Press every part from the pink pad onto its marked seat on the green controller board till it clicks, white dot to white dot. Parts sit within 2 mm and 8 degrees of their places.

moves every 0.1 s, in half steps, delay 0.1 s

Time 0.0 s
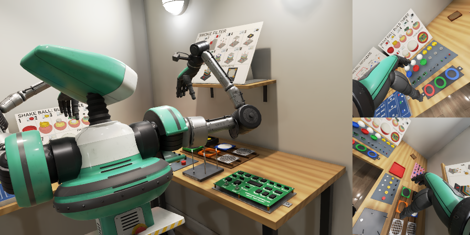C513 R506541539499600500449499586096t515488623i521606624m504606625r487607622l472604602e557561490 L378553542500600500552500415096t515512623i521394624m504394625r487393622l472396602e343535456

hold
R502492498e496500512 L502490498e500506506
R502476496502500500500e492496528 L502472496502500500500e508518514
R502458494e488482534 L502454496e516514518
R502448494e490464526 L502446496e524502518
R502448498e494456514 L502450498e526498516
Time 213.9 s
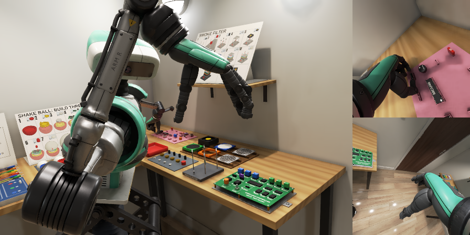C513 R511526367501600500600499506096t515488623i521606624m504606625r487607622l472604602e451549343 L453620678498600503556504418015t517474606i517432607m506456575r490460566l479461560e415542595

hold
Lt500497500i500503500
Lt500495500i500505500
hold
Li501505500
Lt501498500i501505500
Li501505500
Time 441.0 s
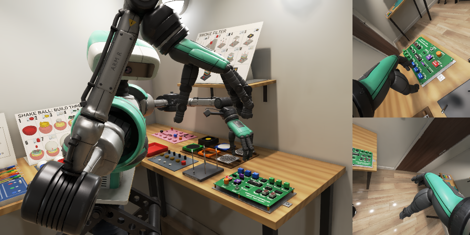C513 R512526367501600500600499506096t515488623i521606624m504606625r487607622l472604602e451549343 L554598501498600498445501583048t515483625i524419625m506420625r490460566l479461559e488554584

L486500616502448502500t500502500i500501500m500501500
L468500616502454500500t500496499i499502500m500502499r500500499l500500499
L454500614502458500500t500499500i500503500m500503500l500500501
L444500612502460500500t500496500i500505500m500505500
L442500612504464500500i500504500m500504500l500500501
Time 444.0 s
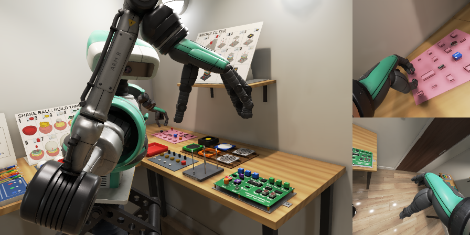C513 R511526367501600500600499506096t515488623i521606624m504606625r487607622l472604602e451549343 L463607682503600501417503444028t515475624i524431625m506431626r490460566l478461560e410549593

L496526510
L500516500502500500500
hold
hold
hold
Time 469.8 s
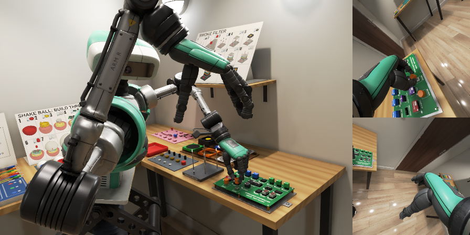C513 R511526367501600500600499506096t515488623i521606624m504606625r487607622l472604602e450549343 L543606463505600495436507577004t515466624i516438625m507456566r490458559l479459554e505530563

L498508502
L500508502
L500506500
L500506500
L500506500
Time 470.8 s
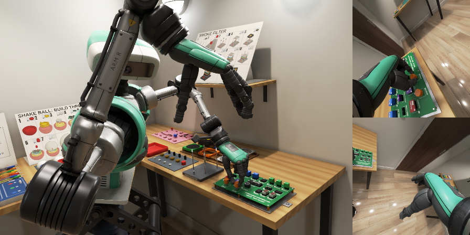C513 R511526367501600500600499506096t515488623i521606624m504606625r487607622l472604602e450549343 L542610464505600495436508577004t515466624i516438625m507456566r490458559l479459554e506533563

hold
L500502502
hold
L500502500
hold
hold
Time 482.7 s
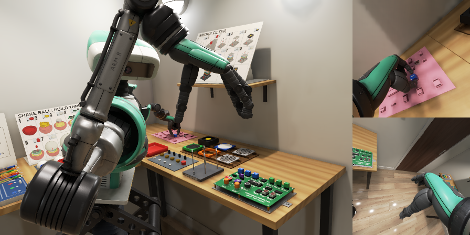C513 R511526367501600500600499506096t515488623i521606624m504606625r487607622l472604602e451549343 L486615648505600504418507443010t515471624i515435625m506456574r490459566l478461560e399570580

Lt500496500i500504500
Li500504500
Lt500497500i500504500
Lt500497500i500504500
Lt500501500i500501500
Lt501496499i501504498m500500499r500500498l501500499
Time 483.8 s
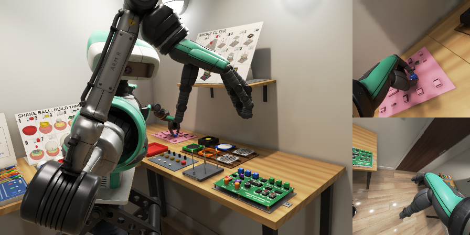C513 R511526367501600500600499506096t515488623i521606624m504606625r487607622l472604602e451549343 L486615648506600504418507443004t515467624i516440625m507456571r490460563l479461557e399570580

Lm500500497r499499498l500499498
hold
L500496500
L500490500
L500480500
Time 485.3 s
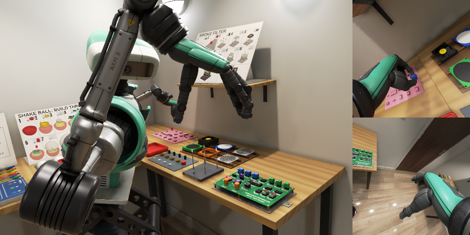C513 R511526367501600500600499506096t515488623i521606624m504606625r487607622l472604602e450549343 L496585614506600504419507442004t515467624i516440626m507456567r490459560l478460554e394566578

L584492406e560474558
L588498408498500500500e576464562
L588498410e592462560
Re500500500 L584500408e602456556
L580498404500498498500e610446548
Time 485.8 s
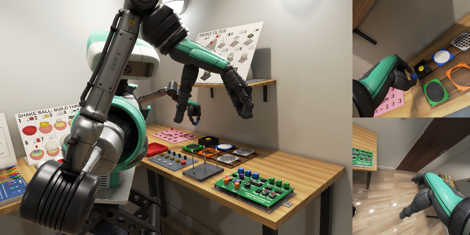C513 R511526367501600500600499506096t515488623i521606624m504606625r487607622l472604602e450549343 L521583586506600504420507441004t515467624i516440626m507456567r490459560l478460554e419555596

L574504398e624452535
L572496396
L562500392500498500500
L552500386
L547498382e636448477
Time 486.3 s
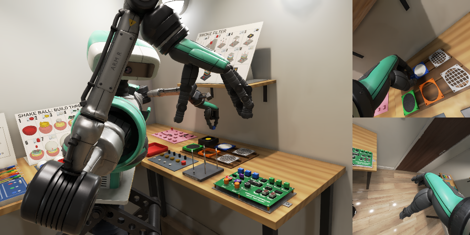C513 R511526367501600500600499506096t515488623i521606624m504606625r487607622l472604602e451549343 L537583560505600505421507439004t515467624i516440626m507456567r490459560l478460554e447544600

L545498382e632450457
L545500382498498498500e628454443
L545500382
L545500382
L545502382500500500500
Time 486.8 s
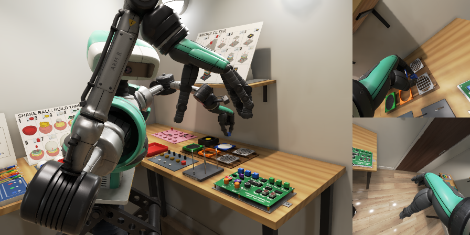C513 R511526367501600500600499506096t515488623i521606624m504606625r487607622l472604602e451549343 L551583524506600504422507438004t515467624i516440626m507456567r490459560l478460554e489530582

L544508384500498500500e594486398
L542520386t501495498m500500499r500499499e580492396
L542536390
L542550394
L542556396498500498500
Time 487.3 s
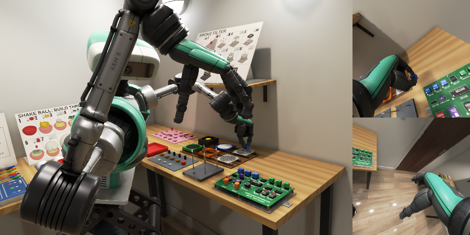C513 R511526367501600500600499506096t515488623i521606624m504606625r487607622l472604602e451549343 L562591493505600505422507437004t516467624i516440626m507456567r490458559l478460554e510531554

L540558400498498498500e538532394
L532558422
L520554448
L510544476
L504530496
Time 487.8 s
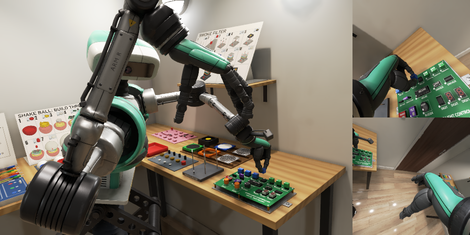C513 R511526367501600500600499506096t515488623i521606624m504606625r487607622l472604602e450549343 L569606474506600504423507436004t516467624i516440626m507456567r490458559l478460554e516540534

L500516502
L500504502
hold
hold
hold
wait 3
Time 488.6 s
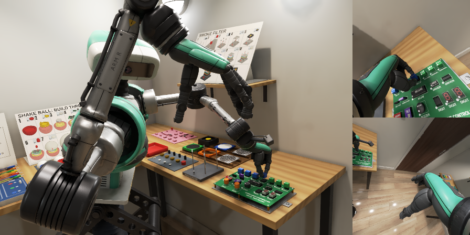C513 R511526367501600500600499506096t515488623i521606624m504606625r487607622l472604602e450549343 L570608475506600504423507437004t516467624i516440626m507456567r490458559l478460554e516541534

hold
L500502500502498500500
L500506500504496498500
L500508500504496498500
L500508500
L500506500
L500506500
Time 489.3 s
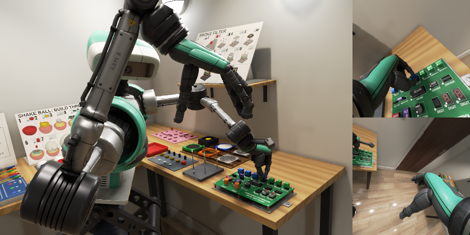C513 R511526367501600500600499506096t515488623i521606624m504606625r487607622l472604602e450549343 L570609475507600507425510435004t516467624i516440626m507456567r490458559l478460554e516542532

L500506502
hold
L500502500
hold
hold
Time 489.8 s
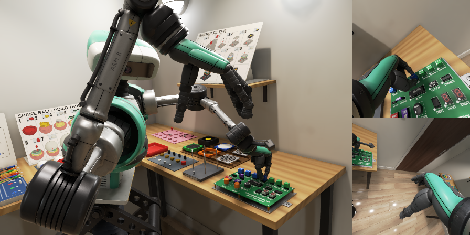C513 R511526367501600500600499506096t515488623i521606624m504606625r487607622l472604602e450549343 L570610475507600506425510435004t516467624i516440625m507456567r490458559l478460554e516543532

L500502500t502492498i501507497
L500506500t502483495i502516494
L498508502t504473489i505526488m500500499r500500499l500499499
L498512502t504471488i506528487m500500498r500500498l500499498
L498514502m500500497r500499498
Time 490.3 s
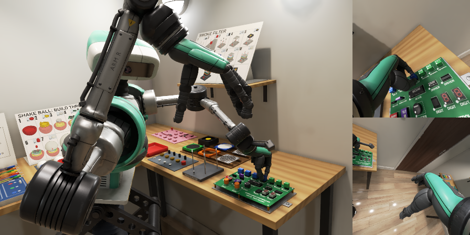C513 R511526367501600500600499506096t515488623i521606624m504606625r487607622l472604602e450549343 L570611475507600506425510435002t516466624i516441625m507456566r490458559l478459554e516543532

L498518502m500499498r500499498l500499498
L500522502i506528486m500499498
L498524502t503473488
hold
hold
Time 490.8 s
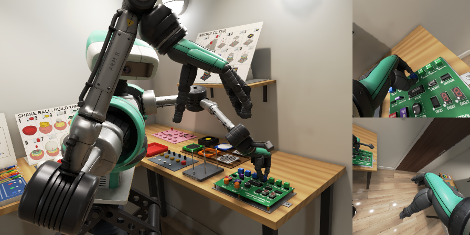C513 R511526367501600500600499506096t515488623i521606624m504606625r487607622l472604602e450549343 L569611475508599506425510435002t516464623i516441625m507455563r490457556l478458551e516544532

L502510502t502479492i504522491e500496498
L502500502t500493498i501508498
L502498502t500501500i500499500
hold
Lt501501500i500498500
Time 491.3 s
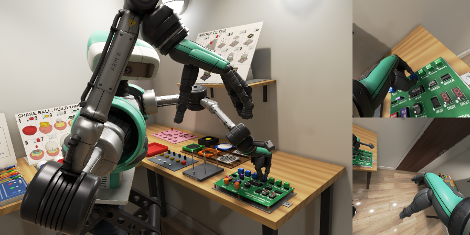C513 R512526367501600500600499506096t515488623i521606624m504606625r487607622l472604602e451549343 L570611475507600506425510435005t515467624i516440625m507455563r490457556l478458551e516543532

Lt500501500i499498500
hold
Lt500500499i500499500
L500496500
L500488500
L500476500
L498468504
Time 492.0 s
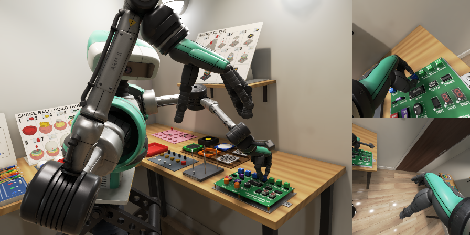C513 R512526367501600500600499506096t515488623i521606624m504606625r487607622l472604602e451549343 L570610475507600506425510435008t516469623i516437625m507455563r490457556l478458551e516542532

L492460526t500501501m500500502r500502502l500501501
L484454552498502502500t499501501i500502500m499502512r500503510l501503509
L470466588t499499501r500502509e478470592
L462482614t500495499i501507498m500500507r500500505l501501505e464472612
L457490626500502502500t500499500i500501500r500500502l500500501e449482620
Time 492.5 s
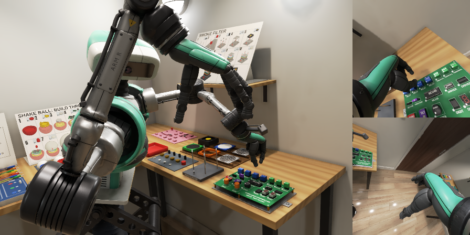C513 R512526367501600500600499506096t515488623i521606624m504606625r487607622l472604602e451549343 L566600486507600506424509436006t515469624i516438625m506457573r490460565l479461558e514536545

L455490626t500495499i500505499r500499500e435492622
L453494626500502502500t501486496i502513496m500500497r500500498l500500498e424494614
L451496624500502502500t500500501i500501500m499500500r500500501l501500500e410498610
L445496622500502504500t500506502i499492502m500500501r500500501e398508602
L441494620m500500502r500500501e384512593
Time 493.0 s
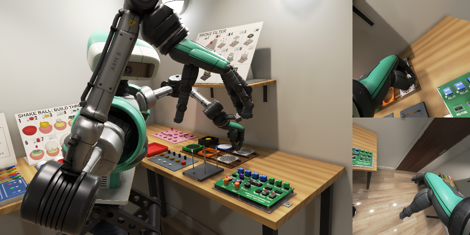C513 R511526367501600500600499506096t515488623i521606624m504606625r487607622l472604602e451549343 L553598523506600504422507437000t515462623i517446624m506456573r490460566l479461559e489534583

L439494618500502502500
L439492618
L439492618500502502500
L439490618500502502500
L439492618500502502500
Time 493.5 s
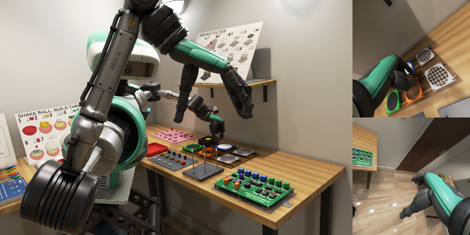C513 R511526367501600500600499506096t515488623i521606624m504606625r487607622l472604602e450549343 L537596556505600504421506439004t515467624i516439625m506456574r490460566l479461559e449544600

L437494618e352558487
L436492616500502502500e358558473
L434492614e376552459
L432492614500502502500e392540454
L432492614e414530452
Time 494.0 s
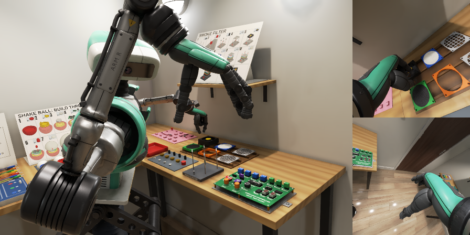C513 R511526367501600500600499506096t515488623i521606624m504606625r487607622l472604602e451549343 L520594588503600503420504441004t515467624i516439625m506456574r490460566l479461559e413558593

L432492614500502502500e428528454
L432490614e444516460
L432494614500502502500e462512470
L436492616500502502500e476510480
L445492620500502502500e496504496
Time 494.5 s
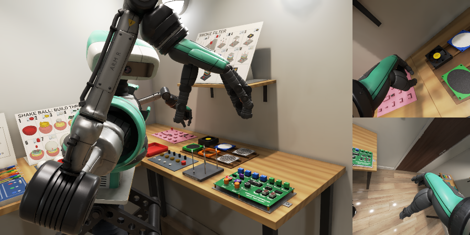C513 R511526367501600500600499506096t515488623i521606624m504606625r487607622l472604602e450549343 L501592620502600502418503442004t515467624i516439625m506456574r490460566l479461559e400563584

L451492624500502502500e510500508
L457490626e522494518
L459490626502502500500e532488526
L461492626502504502500e542482532
L463492624e554478538
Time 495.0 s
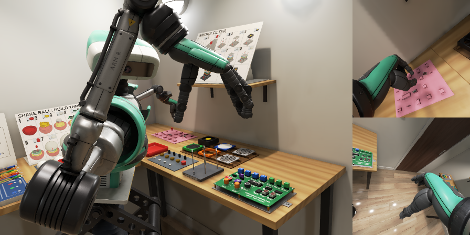C513 R511526367501600500600499506096t515488623i521606624m504606625r487607622l472604602e450549343 L490590650502600501417502444004t515467624i516439625m506456574r490460566l479461559e404561587

L468492614500502502500e560476536
L470494600e560476530
L480494572e552478526
L488494544502500502500
L496496520
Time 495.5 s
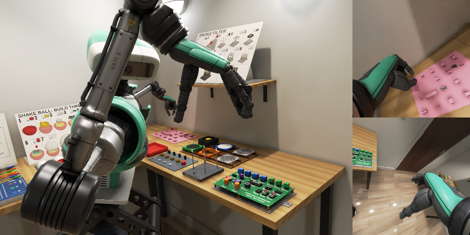C513 R511526367501600500600499506096t515488623i521606624m504606625r487607622l472604602e451549343 L481588680501600499416500445004t515467624i516439625m506456574r490460566l479461559e422554597

L500498506
L500500500
hold
B500501500
B504507502
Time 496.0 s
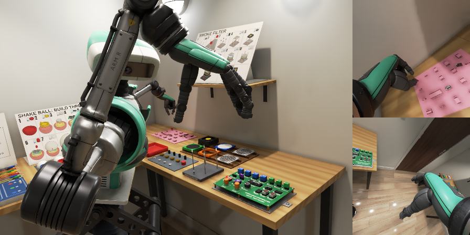C513 R511526367501600500600499506096t515488623i521606624m504606625r487607622l472604602e451549344 L481588681500600500416500445004t515467624i516439625m506456574r490460566l479461559e422554597

B510515504
B512518505
B507512503
hold
hold
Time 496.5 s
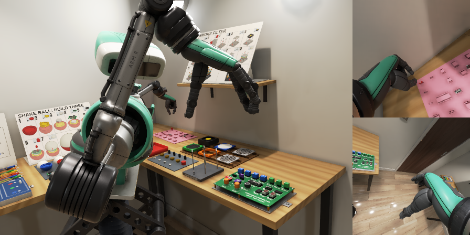C513 R517526377500600499600500507096t515488623i521606624m504606625r487607622l472604602e456549350 L483590690499600499417499444004t515467624i516439625m506456574r490460566l479461559e424554603

hold
hold
hold
hold
hold
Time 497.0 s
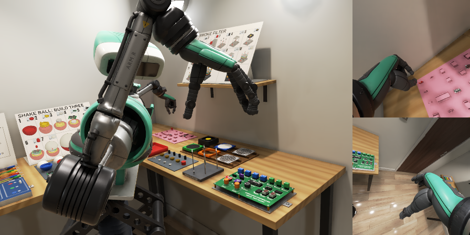C513 R516526374501600500600499507096t515488623i521606624m504606625r487607622l472604602e455549350 L482588688500600500417500444004t515467624i516439625m506456574r490460566l479461559e424554603

hold
hold
hold
R502508502e504508500 L502510502e498496500
R504524502500500502500e506524500 L502526500500500502500e496498500
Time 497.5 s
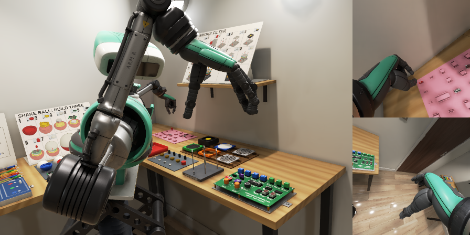C513 R516526374501600500600499507096t515488623i521606624m504606625r487607622l472604602e455549350 L482588688500600500417500444004t515467624i516439625m506456574r490460566l479461559e424554603

R506542500e502536500 L500540498e496504498
R506550500e494544502 L502548498e498512498
R502544500e494542502 L502544500e502518498
R498532500e500536502 L500534502e504522498
R496528500e504534502 L498530500e504522496
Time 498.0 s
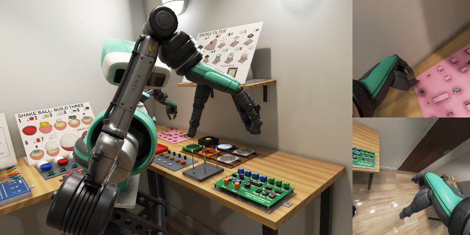C513 R517538374500600500600500507096t515488623i521606624m504606625r487607622l472604602e455561350 L482599688498600501417499444004t515467624i516439625m506456574r490460566l479461559e424557602

R494516498500500498500e512528500 L498516498500500498500e504520496
R494502498e510514500 L498502500e502510498
hold
hold
hold
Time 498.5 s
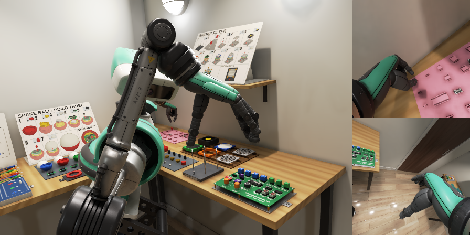C513 R516540374501600499600499507096t515488623i521606624m504606625r487607622l472604602e457564351 L482602688500600501417500444004t515467624i516439625m506456574r490460566l479461559e424559602

hold
R504502500 L500506508500500498500
L494510518
L490516528500498498500
L490522532502498496500
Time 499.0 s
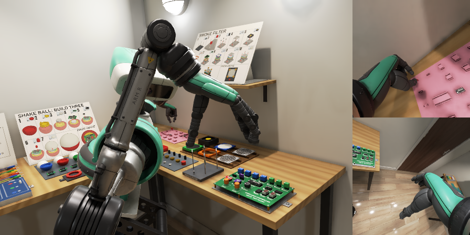C513 R516540374500600500600500507096t515488623i521606624m504606625r487607622l472604602e457564351 L481603690501600501417501444004t515467624i516439625m506456574r490460566l479461559e426560603

L494520522
L496514508502500498500
L498508502
hold
hold
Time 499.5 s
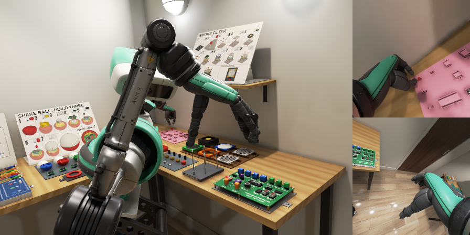C513 R516540374501600499600500507096t515488623i521606624m504606625r487607622l472604602e457564351 L480607695503600502417503444004t515467624i516439625m506456574r490460566l479461559e430562604

hold
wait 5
L500512500
L500522500
L500526500
L500526500
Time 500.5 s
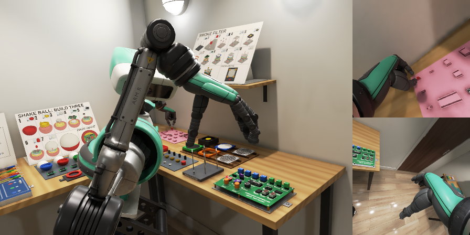C513 R516540374501600499600500507096t515488623i521606624m504606625r487607622l472604602e456564351 L480611695503600502417503444004t515467624i516439625m506456574r490460566l479461559e430563604

L500520500
L498514500
L498508500
L500504500
hold
